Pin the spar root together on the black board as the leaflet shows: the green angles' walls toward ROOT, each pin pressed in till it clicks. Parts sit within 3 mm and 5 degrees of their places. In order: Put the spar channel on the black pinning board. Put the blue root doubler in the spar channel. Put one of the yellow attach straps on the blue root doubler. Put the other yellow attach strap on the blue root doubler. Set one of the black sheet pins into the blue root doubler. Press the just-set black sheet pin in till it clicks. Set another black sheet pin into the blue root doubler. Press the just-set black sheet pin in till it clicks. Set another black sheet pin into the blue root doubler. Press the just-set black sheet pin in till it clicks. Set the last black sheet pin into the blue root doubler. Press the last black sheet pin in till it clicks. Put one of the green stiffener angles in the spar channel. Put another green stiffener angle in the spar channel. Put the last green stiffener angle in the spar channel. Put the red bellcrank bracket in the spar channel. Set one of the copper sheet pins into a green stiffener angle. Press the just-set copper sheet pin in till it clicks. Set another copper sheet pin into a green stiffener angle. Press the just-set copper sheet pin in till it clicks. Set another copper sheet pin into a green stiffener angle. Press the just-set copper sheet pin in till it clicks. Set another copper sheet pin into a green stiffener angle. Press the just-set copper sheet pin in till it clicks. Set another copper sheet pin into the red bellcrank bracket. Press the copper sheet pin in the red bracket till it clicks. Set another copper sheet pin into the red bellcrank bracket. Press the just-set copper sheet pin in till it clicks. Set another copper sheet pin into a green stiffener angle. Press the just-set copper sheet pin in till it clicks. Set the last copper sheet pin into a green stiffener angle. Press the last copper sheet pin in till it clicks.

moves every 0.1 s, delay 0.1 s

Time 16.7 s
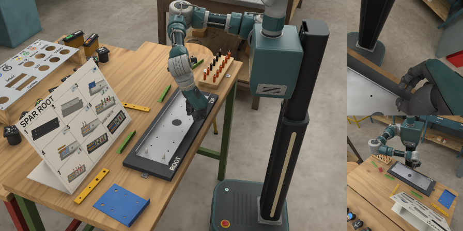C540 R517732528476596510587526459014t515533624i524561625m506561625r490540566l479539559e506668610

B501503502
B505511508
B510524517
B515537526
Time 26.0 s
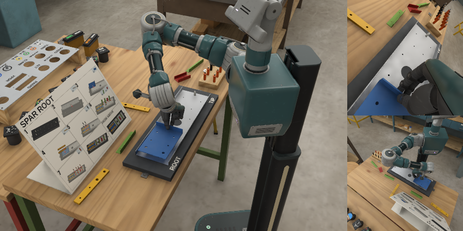C540 R494739519498599488534512593000t515540624i523552625m506551625r490543556l478541551e480666575

R501507499
R501507499
R501507499
R501506499
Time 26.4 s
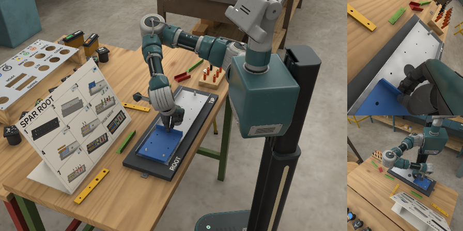C540 R494742519498599488534512593000t515540624i523552625m506551625r490543556l478541551e480668575

R501505499
R501504499
R501503499
hold
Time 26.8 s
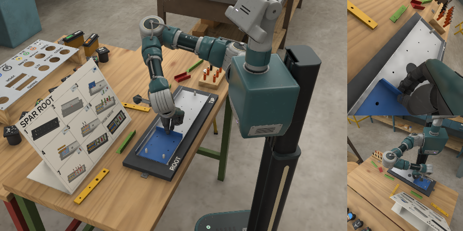C540 R493744519498599488534512593000t515540624i523552625m506551625r490543556l478541551e480669574

hold
Rt502525489i498489495m499487493
Rt501500500i500499500m500499500
Rt500499500i500501500m501501500
Rt500499500i499502500m501502500
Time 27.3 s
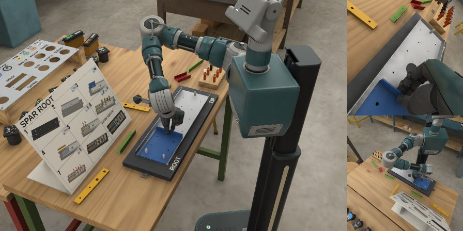C540 R493744519498599488534512593001t515537624i523553625m506552625r490543556l478541551e480669574

Rt500499500i500502500m501502500
R501500499i500503500m500503500
R502497499t500494500i500507500m501509500r500498504l500500502
R502493500t500495500i500506500m500508500l500499503
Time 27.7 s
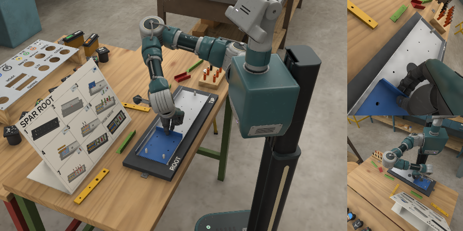C540 R493744519498599488534512593006t515535624i523556625m506556625r490543556l478541551e480669574

R501487500t500497500r500498507l501498506
R501482499i501502500r500500504
R501482499r500500504l500500503
R501485499l500500502e503488502
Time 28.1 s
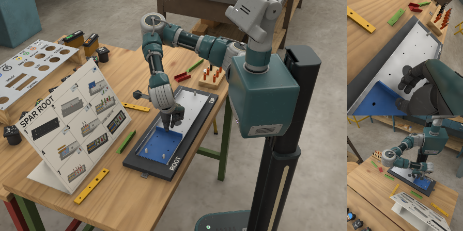C540 R494737519498599488534512593014t515532624i524561625m506561625r490541563l478540557e481666576

R501492499r500500502e502491501
Rr500500502e500499501
R501499499500499500500l501500501
Rr500499501
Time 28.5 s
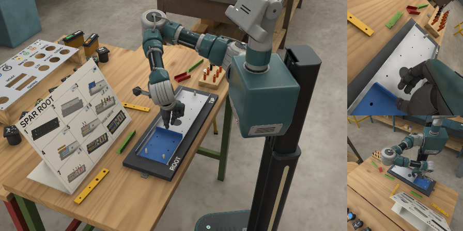C540 R494735519498599488534512593014t515532624i524561625m506562625r490541565l478539558e481663576

Rr500499501
Rl500500501
Rt500495501i500507502m500497498
Rt499482502i498521503m499486486
Rt499467501i495534501m499480466
Rt500463498i492535497m499488459
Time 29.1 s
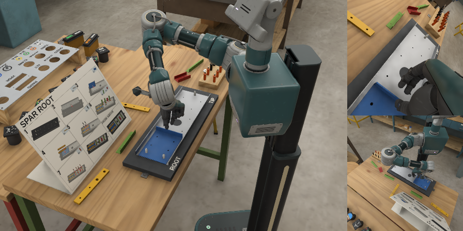C540 R494735519498599488533512594034t515516627i522582628m505547609r490540566l479539560e481664576

Rt500472496i494524495m501497467
Rt501485497i496511497m501501483
Rm501500493
hold
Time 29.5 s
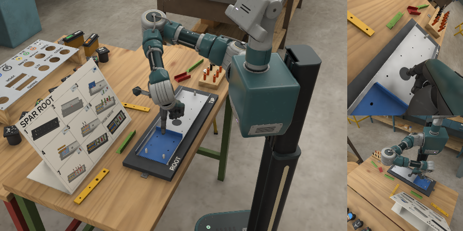C540 R494735519498599488533512594070t515488623i516604624m506544576r490540566l479539560e481663576

hold
R498500504501509500500t500503501i500493502
R494499508501517500500t500508501i500487501
R491499511501522500500t500511501i500484498
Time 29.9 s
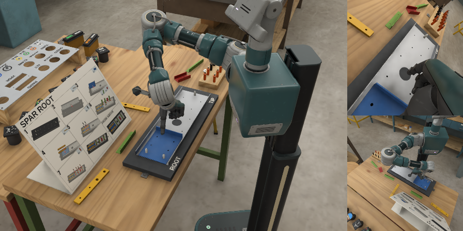C540 R493735520497599489541511590068t515489623i515601625m506543575r490540566l479539560e482664579

R490499513501525500500t500511500i500489494
R489499513501527499500t500510498i500490487e513501520
R489498513501526499500t500511492i501489485e513500518
R489498512502526500500t500514484i501489489e512501517
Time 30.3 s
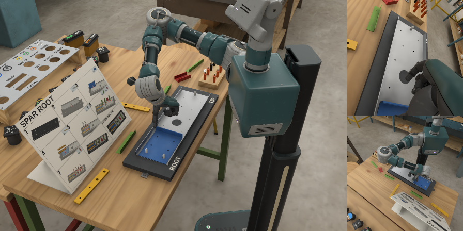C540 R487735526495599491572510569044t516504623i516583616m506543575r490540566l479539560e487665587

R490498512501526500500t500510485i501490495e513503518
R489499513501526499500t501510490i500498499e514504519
R489499513501526499500t501509496i500496500e514502517
R489498513501526499500t500506499i501493497m500500498r500500499l500500499
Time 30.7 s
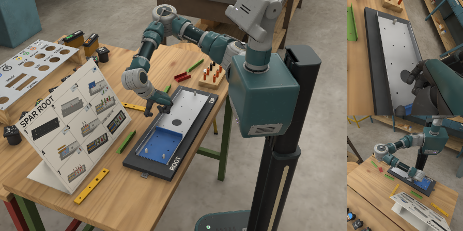C540 R482734532494600496593508536025t516518607i517573608m506543575r490540566l479539560e493666594

R489498512500526499500t499500499i500498499m500500499r501500500l501500500
R490499513500526499500t500501499i500499500r501500500
R490499513501526499500i500502502m500500501r500500501
R489498513501526499500i500498500r499500500
